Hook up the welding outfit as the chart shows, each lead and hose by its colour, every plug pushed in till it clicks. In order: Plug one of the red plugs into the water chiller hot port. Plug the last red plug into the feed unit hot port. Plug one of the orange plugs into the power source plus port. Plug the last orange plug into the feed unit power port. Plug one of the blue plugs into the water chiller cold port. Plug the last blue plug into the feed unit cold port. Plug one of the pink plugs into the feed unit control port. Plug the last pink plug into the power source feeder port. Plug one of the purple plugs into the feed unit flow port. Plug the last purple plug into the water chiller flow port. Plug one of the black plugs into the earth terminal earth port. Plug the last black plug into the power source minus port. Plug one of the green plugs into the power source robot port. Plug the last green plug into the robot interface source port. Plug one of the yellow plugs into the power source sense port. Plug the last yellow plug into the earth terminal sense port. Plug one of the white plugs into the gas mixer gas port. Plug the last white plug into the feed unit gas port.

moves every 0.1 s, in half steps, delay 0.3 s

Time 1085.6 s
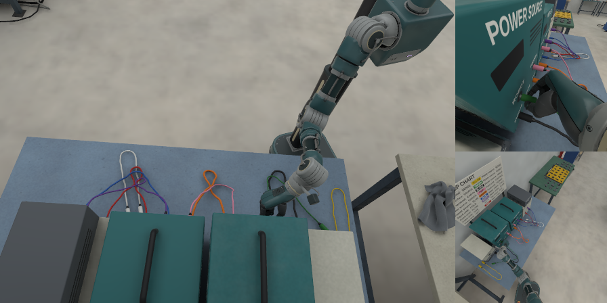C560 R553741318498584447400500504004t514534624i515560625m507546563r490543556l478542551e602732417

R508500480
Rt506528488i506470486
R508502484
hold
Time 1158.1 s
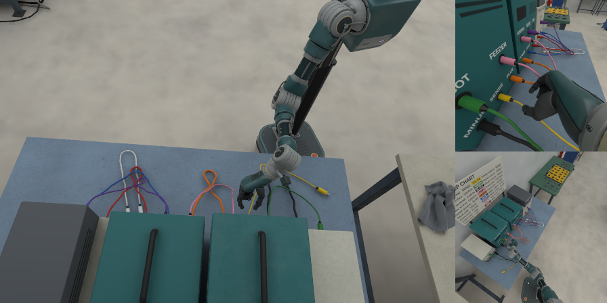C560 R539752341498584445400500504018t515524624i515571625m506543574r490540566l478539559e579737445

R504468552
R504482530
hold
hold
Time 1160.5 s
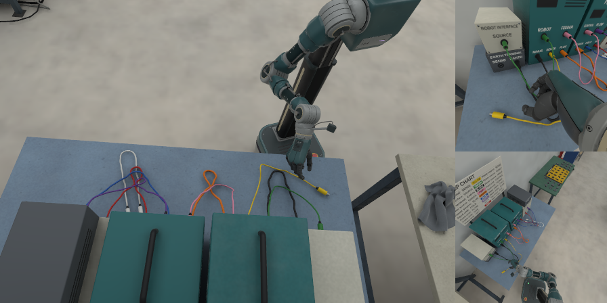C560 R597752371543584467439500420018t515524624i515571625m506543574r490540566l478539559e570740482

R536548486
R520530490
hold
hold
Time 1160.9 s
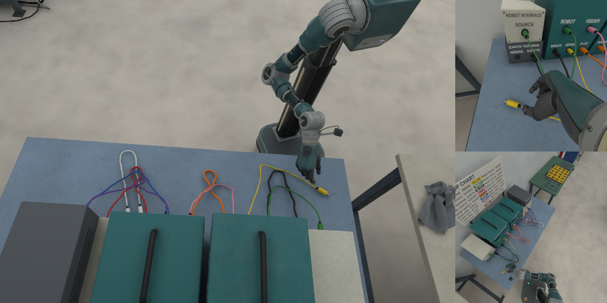C560 R608761369546584471447500415018t515524624i515571625m506543574r490540566l478539559e574742482

hold
R506508498
R510522496
R516532492
R518536490
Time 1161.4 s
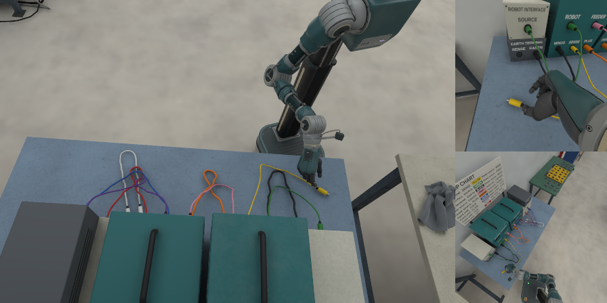C560 R609763369546584471446500416018t515524624i515571625m506543574r490540566l478539559e576742481

R518536490
R516534492
R516528494
R514522494
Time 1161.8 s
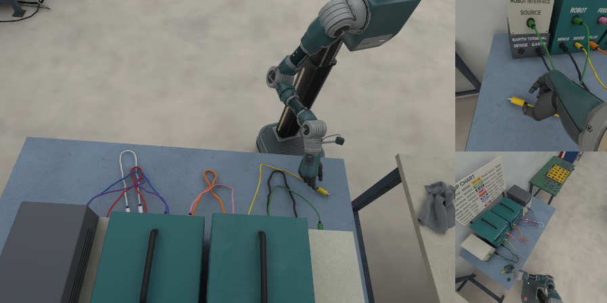C560 R612770366546584471446500416018t515524624i515571625m506543574r490540566l478539559e580744480

R510516496
R508512498
R504506500
R502502502
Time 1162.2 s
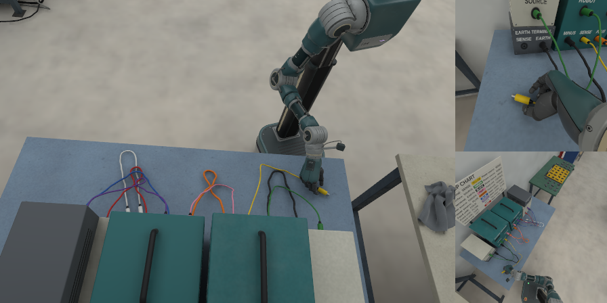C560 R615776365546584471447500416018t515524624i515571625m506543574r490540566l478539559e583745479

hold
Rt499499500
Rt499502500i500499500
Rt499504500i500497500
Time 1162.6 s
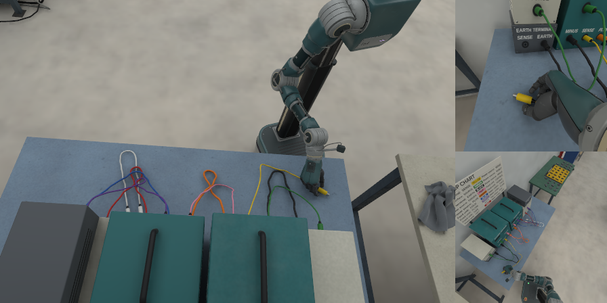C560 R615777364546584471447500416017t516525624i515570625m506543574r490540566l478539559e584745479

hold
Rt499504500i500497500
Rt499504500i500497500
Rt499504500i500497500
Rt499505500i500497500
Rt498505500i499497501
Rt498505500i500497501
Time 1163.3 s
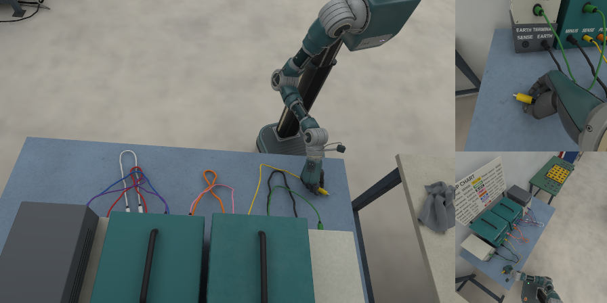C560 R615777364546584471447500415012t517528625i516567625m506543574r490540566l478539559e584745479

Rt498505500i500495500
Rt499502499i500497499
Rt500513496i502486496m500500499r500500499l501500499
Rt501524490i504476490m500500497r500500497l501500497
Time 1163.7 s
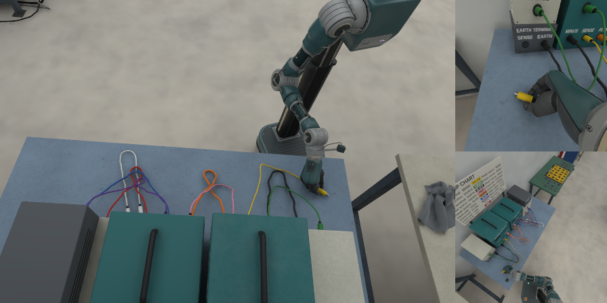C560 R615777364546584470447500416006t516533625i515564626m506543574r490540566l478539559e584745479

Rt503532486i506470486
Rm500500497r500500497l501500497
Rm500500497r500500497
Rt502531486m500500497r500500497l500500498
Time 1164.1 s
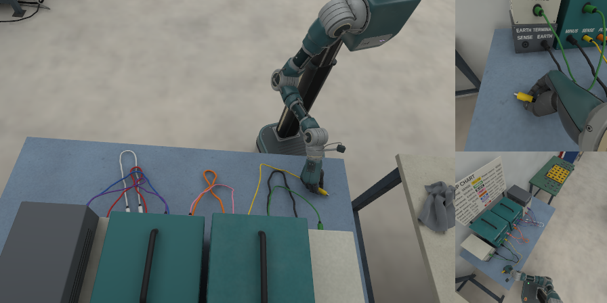C560 R615777364546584471447500416004t516534625i515561625m506544573r490540565l479539558e584745479

Rm500500497r500500497l500500498
hold
R502500502m500500497r500501497l500501498
R500490502
R500478502m500500497l500501498
R500466498500506500500t502524491i504477491m500500497r499501499
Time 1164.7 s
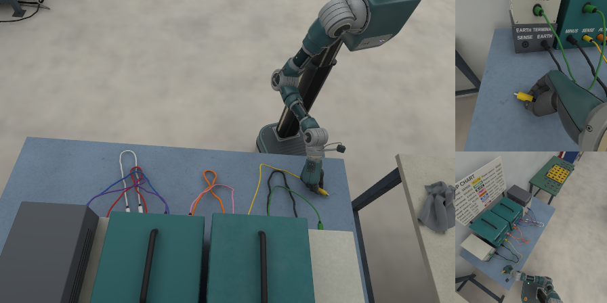C560 R615777364546584471446500416003t516535624i515561625m507544567r490540559l479540553e584745479

R502460494500512500500t501515495i502485495r499501499l500501499
R502458488500522502500i502486495m500501498r500501499l500501499e534510482
R500458484500530502500t501515495r500502499e534508474
R500458482500536502500t502517494i503484495m500501500e530506464
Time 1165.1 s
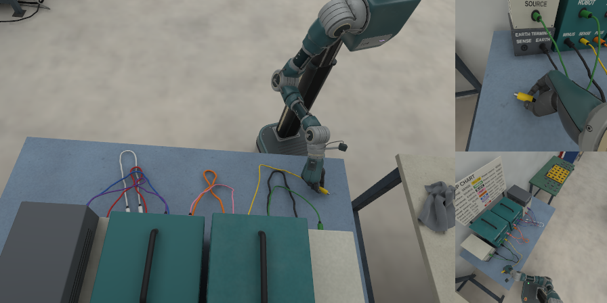C560 R615771363545584469443500418003t516534625i515561625m507544563r490541557l478541551e586746478

R498458480500538502500t502515495i503486495e524502456
R498458480502538502500t502516494i503484494e522500448
R498458480502536502500e520496444
R498468476502536502500e519494438
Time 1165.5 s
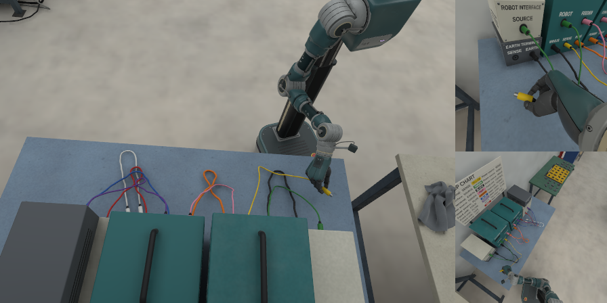C560 R614763359535584459425499434004t515534624i516562626m507545562r490543556l478542551e592747471

R498480470502538504500t502515495i501486496e517490434
R496498460502538504500e517486432
R494512454502538502500t503515495e515482430
R492520452502538502500e519480430
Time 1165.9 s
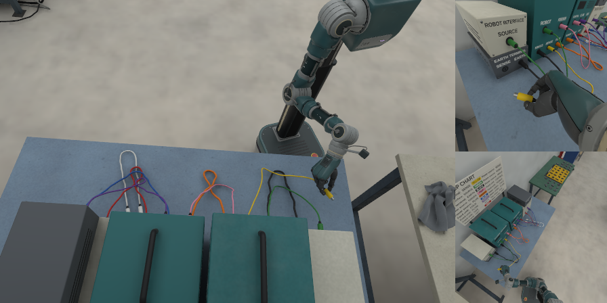C560 R613756354524585453411499454004t515534624i516561625m507545563r490543556l478542551e595746463

R492522450502536502500e531478432
R494524450502534500500t503517494i503484494e527472432
R494524450502530500500t502520493i503481493e523468432
R490522452502522502500t503523491i504478491e520470442
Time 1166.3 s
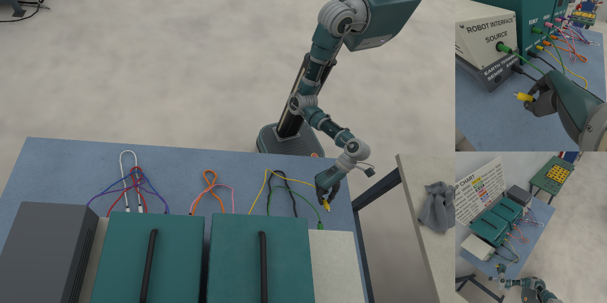C560 R611760342507586450401498483004t516534624i515561626m507545563r490543556l478542551e601742444

R492520456500514500500t503526490i504476490
R492518458t504528488i505473488
R492516462t505530486i501470485
R492514466t510529487i497470485
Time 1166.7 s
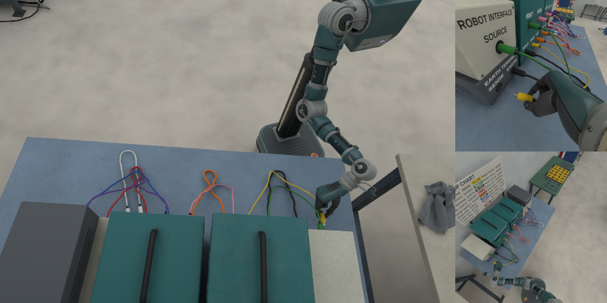C560 R609766331498587450400497500003t516535624i520561626m507545563r490543556l478542551e606736432

R494510474i502470485
R498504486t512530486i505471486
Rt508529487i504475489
R502498502t505521492i503483493
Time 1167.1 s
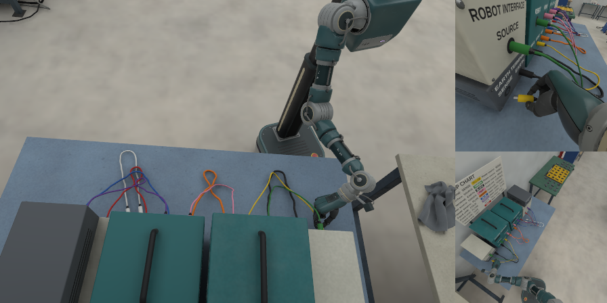C560 R607769323498587450400498501004t514534624i516560625m507545563r490543556l478542551e608732427

Rt501515495i502488496
Ri501487495
Rt500514495i501486495
R500500502500496500500
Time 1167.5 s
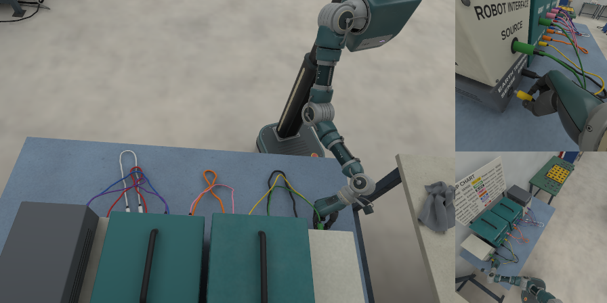C560 R607769323498587450400498501004t520535624i516562626m507545563r490543556l478542551e608732426

R500502502500492500500
R498504500500490502500
R500502498500490502500
R502500496500492500500
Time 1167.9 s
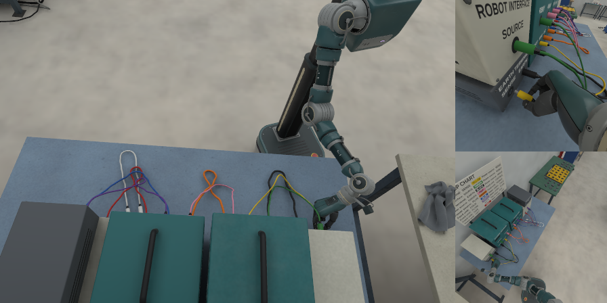C560 R607770323499587450400498499004t519535624i515562625m507545563r490543556l478542551e608732426

R502500496t499514495
hold
R500498500
hold
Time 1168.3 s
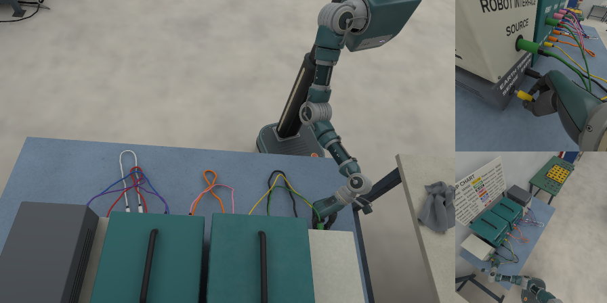C560 R607771321502587451400497492004t519535624i515562625m507545563r490543556l478542551e606732427

hold
R500496500
R500496496
R500496494
R500496494
